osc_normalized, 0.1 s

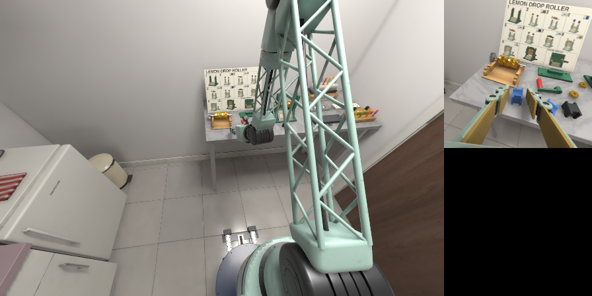R 791 14 57, 80 12 -59, 15 -99 0, 49. Base. Camera 57 201 741, 64 -8 -76, -12 -99 0

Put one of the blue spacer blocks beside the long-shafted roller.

[-0.001, 0.000, -0.003, 0.000, 0.000, 0.000, 0.44, 0.000, 0.000, 0.000]
